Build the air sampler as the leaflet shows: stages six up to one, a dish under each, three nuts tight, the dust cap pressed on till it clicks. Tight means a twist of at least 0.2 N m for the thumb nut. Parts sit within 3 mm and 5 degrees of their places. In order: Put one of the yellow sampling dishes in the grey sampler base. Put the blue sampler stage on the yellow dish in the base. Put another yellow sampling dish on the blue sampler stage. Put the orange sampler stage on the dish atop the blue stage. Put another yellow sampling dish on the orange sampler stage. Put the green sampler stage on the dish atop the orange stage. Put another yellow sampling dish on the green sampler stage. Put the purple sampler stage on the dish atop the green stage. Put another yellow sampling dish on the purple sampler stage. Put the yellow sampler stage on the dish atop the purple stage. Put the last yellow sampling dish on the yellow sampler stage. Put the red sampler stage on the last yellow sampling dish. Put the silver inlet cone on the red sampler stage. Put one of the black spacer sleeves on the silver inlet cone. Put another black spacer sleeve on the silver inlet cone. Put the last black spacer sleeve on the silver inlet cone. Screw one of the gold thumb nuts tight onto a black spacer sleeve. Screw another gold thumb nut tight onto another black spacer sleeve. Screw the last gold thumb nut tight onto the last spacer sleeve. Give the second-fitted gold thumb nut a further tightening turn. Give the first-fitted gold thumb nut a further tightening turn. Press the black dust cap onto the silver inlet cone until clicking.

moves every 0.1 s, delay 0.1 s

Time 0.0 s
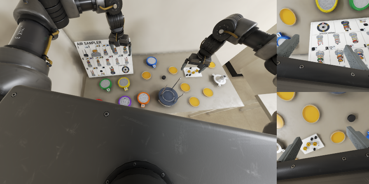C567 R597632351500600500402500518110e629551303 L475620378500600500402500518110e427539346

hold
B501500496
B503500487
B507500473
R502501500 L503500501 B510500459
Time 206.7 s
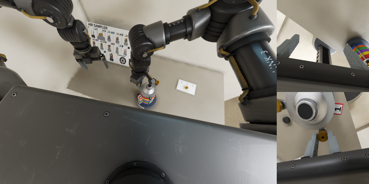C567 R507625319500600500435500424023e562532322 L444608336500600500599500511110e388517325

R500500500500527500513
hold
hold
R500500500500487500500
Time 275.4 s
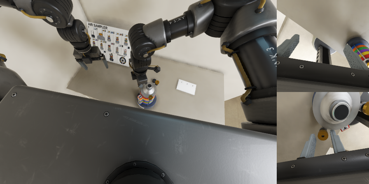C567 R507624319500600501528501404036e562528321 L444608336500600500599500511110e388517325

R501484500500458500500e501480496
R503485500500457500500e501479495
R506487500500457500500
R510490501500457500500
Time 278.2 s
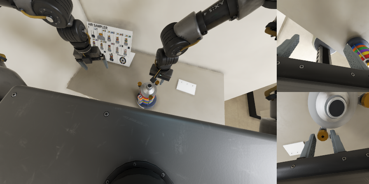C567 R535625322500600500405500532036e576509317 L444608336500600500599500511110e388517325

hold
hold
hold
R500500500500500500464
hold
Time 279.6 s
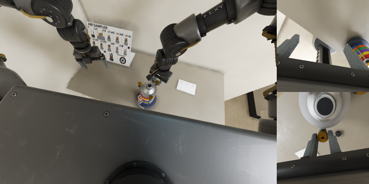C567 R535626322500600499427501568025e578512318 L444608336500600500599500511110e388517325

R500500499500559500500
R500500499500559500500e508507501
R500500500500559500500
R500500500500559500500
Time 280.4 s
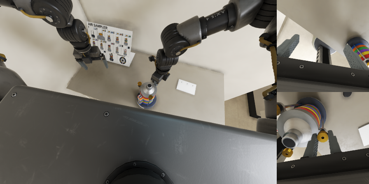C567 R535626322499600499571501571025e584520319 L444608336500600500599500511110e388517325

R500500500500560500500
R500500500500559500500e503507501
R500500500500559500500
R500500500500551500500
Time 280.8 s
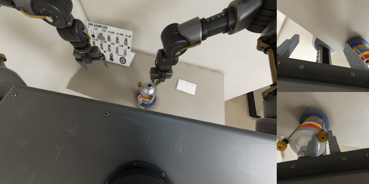C567 R534626322499600500600501498023e586523320 L444608336500600500599500511110e388517325

R500500500500538500500
R500500500500525500500
R500500500500521500500
R500500500500520500500
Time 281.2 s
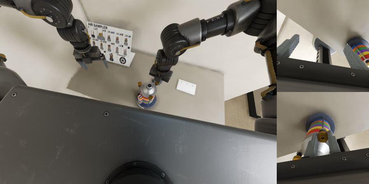C567 R534626322500600500588501452023e587526320 L444608336500600500599500511110e388517325

R500500500500521500500
R500500500500520500500e499500500
R500500500500521500500
R500500500500520500500
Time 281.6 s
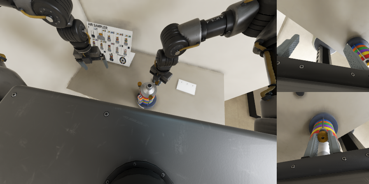C567 R534626322500600500572501430023e588527320 L444608336500600500599500511110e388517325

R500500500500520500500
R500500500500520500500
R500500500500496500500
hold
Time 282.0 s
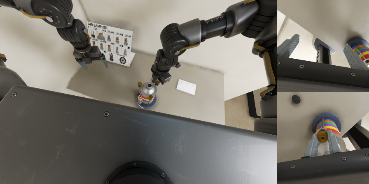C567 R534626322500600501554500416023e588527320 L444608336500600500599500511110e388517325

hold
hold
hold
R500500500500513500500
R500500500500527500500
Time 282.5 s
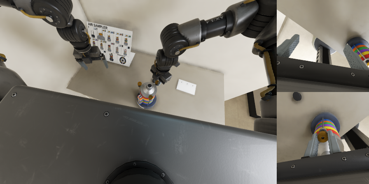C567 R534626322500600500561500421023e588527320 L444608336500600500599500511110e388517325

R500500500500535500500
R500500500500534500500e500501500
R500500500500533500500
R500500500500532500500
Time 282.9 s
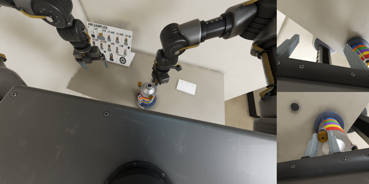C567 R534626322500600500532500405023e588529320 L444608336500600500599500511110e388517325

R500500500500530500500
R500500500500528500500
R500500500500524500500
R500500500500519500500
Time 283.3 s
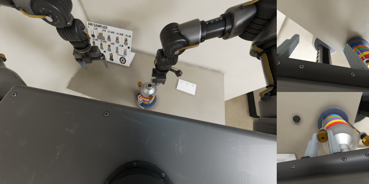C567 R534626322500600500488500401023e589530320 L444607336500600500599500511110e388517325

R500500500500512500500
hold
hold
hold
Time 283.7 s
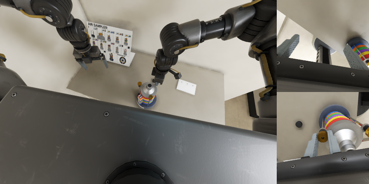C567 R535626322501600500471500404023e589531321 L444607336500600500599500511110e388517325

R500500500500501500514
R500500500500501500513
hold
hold
hold
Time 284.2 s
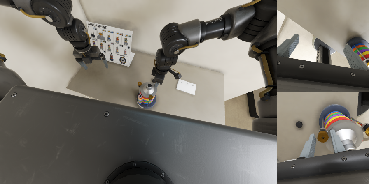C567 R534626322501600500470500405036e589531321 L444607336500600500599500511110e388517325

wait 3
R500493500500500500516
R501482502
R504478513500499500500
R509484531500497500500e508484496
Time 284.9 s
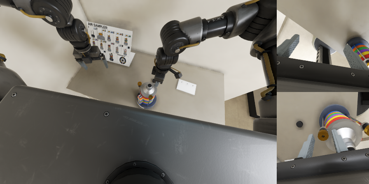C567 R535623322501600500470500405050e589529320 L444607336500600500599500511110e388517325

R512498544500495500500
R513514549500494500500
R511530543500494500500
R508542534501494500500
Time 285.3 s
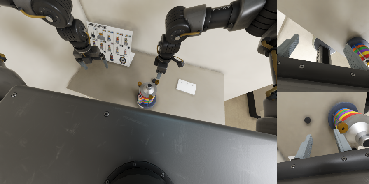C567 R538621337500600500475500403052e591527320 L444608336500600500599500511110e388517325

R504550524501494500500
R502554517501494500500e486536505
R502555516501494500500
R502555518501493500500
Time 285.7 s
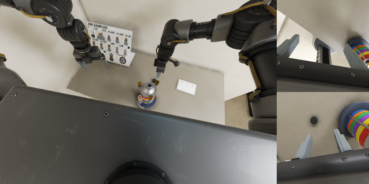C567 R540639348500600500483500401052e586540322 L444608336500600500599500511110e388517325

R502554519500494500500
R502551517500494500500
R501545514501495500500
R501537512501496500500
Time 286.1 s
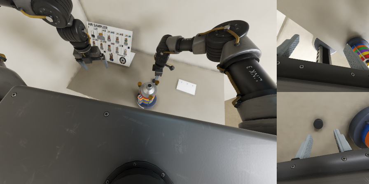C567 R541660355500600499491499400052e578555322 L444608336500600500599500511110e388517325

R501525509
R500512504501499501500
hold
hold
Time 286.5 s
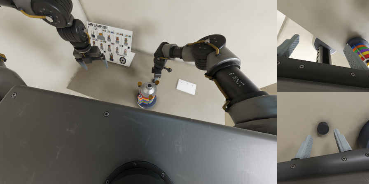C567 R542670359500600500495500400052e573564321 L444608336500600500599500511110e388517325

hold
R499509500
R499518499
R499525498
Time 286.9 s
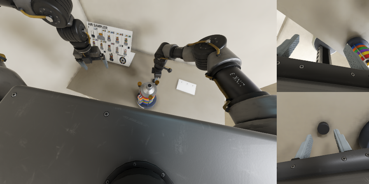C567 R541671359499600500495500400052e573565321 L444608336500600500599500511110e388517325

R500525500500500499500
R500522500
R499516500e491518493
R500509500
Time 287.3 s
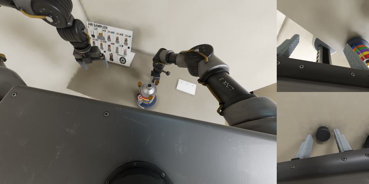C567 R541681359500600500495500400052e568573318 L444608336500600500599500511110e388517325

hold
hold
R500500500500500500460
R500499500500500500460
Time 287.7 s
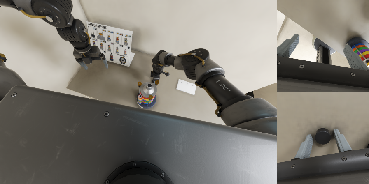C567 R541683359500600500495500400052e567576317 L444608336500600500599500511110e388517325

R500499500500500500460
R500500500500500500460
R500500499500500500464
R500500499
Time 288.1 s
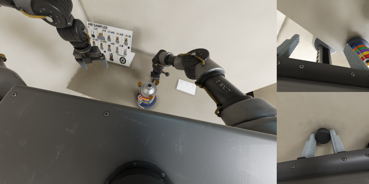C567 R541683359500600500495500400035e567576317 L444608336500600500599500511110e388517325

hold
hold
R500499500
R500490500
R500479499
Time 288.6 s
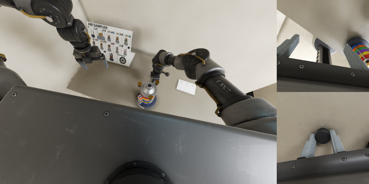C567 R541683359500600500495500400035e567576317 L444608336500600500599500511110e388517325

R497466496
R492456491
R488450487
R486448484
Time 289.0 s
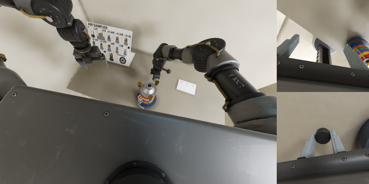C567 R539669357500600501495501400035e574566320 L444608336500600500599500511110e388517325

R484448483e512462504
R484448482e507463504
R484447482e504463503
R484447482e502464502 Le500499500
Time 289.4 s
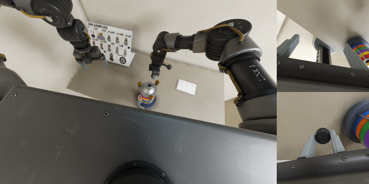C567 R533648350500600501495501400035e579552322 L444608336500600500599500511110e388517325

R484448481e501463501
R484449479e496457499
R483451475e494453497
R482454471e490452495
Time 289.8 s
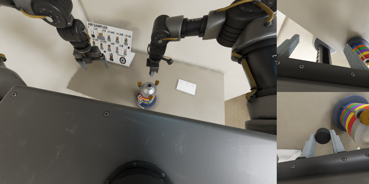C567 R528631344500600501495501400035e580537322 L444608336500600500599500511110e388517325

R482460464e491460494
R481466459e490468494
R483477455
R485487455
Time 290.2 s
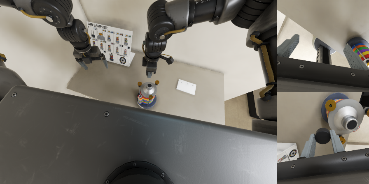C567 R521614331500600501495501400035e576521320 L444608336500600500599500511110e388517325

R489495460
R491501468
R495502480
hold
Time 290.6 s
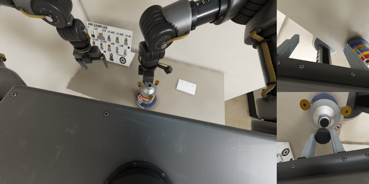C567 R516611314500600500495500400035e572518320 L444607336500600500599500511110e388516325

hold
hold
hold
R502500500
R504501499
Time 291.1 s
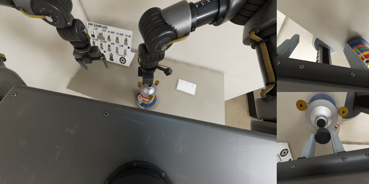C567 R516611313500600500495500400035e572519320 L444608336500600500599500511110e388516325

R506502499
R507502499
R507501500
R506501500
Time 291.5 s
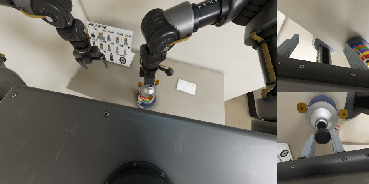C567 R518612313500600500495500400035e574519320 L444608336500600500599500511110e388516325

R506502499
R505503499
R505504499
R504504500
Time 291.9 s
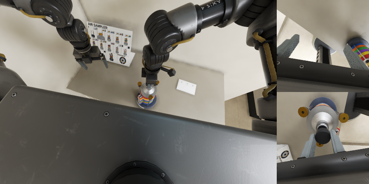C567 R520612313500600500495500400035e576520320 L444608336500600500599500511110e388516325

R503505500
R501506500
R500506499
R500506499
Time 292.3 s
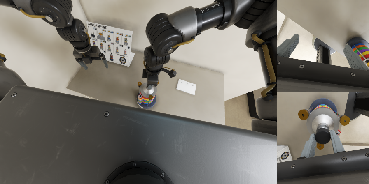C567 R521614313500600500495500400035e576521320 L444608336500600500599500511110e388516325

R500506500
R501506500
R501506500
R500506500
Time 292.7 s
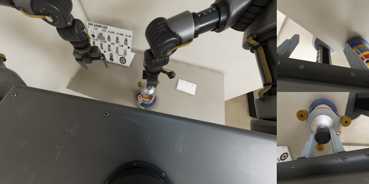C567 R521617313500600500495500400035e576523321 L444608336500600500599500511110e388516325

R500506500
R500506500
R500506500
hold
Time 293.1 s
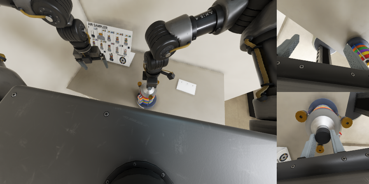C567 R522619313500600500495500400035e576525321 L444608336500600500599500511110e388516325

hold
hold
R500502500
R500500500
hold
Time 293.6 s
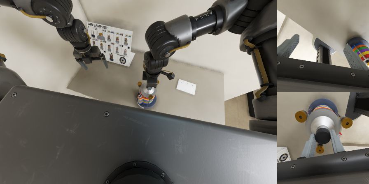C567 R522619313500600500495500400035e576525322 L444608336500600500599500511110e388517325

hold
hold
R500500500500500500515
hold
hold
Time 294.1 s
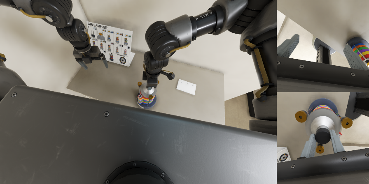C567 R522619313500600500495500400040e576525321 L444607336500600500599500511110e388516325

R500500500
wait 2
R501494500500500500530e502492499
R503483499e504482496
R515477497
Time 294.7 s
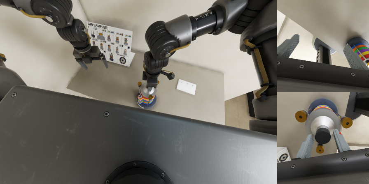C567 R522619313500600500495500400050e576525321 L444608336500600500599500511110e388516325

R533480492
R549486489
R556489488
R555491489
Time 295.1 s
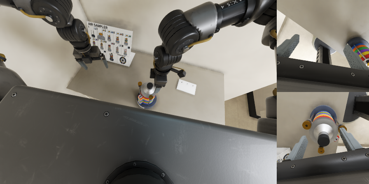C567 R533611310500600500495500400080e588518318 L444608336500600500599500511110e389516325

R551492490
R542493492e544492480
R534494493e534489481
R523495495e521490486
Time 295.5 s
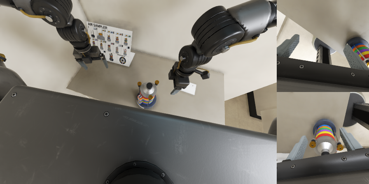C567 R552608307500600500495500400080e608515311 L444607336500600500599500511110e388516325

Re510493493
R503500500
R500500501500500500500
hold
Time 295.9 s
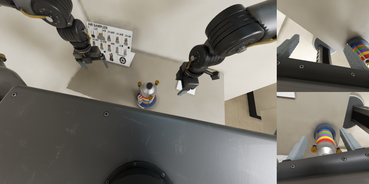C567 R558607306500600500495500400080e614512307 L444608336500600500599500511110e388517325

hold
hold
hold
hold
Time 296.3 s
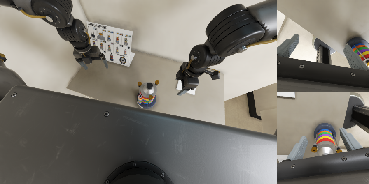C567 R558606306500600500495500400080e614512307 L444608336500600500599500511110e388517325

hold
hold
hold
hold
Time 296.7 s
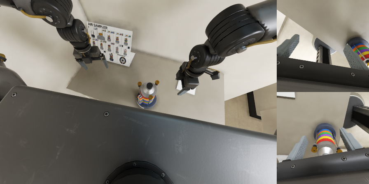C567 R558606306500600500495500400080e614512307 L444608336500600500599500511110e388517325

hold
hold
hold
hold
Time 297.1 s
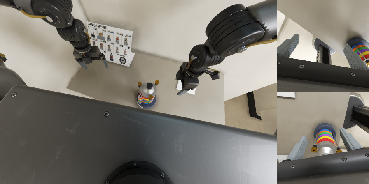C567 R558606306500600500495500400080e614512307 L444608336500600500599500511110e388517325

done
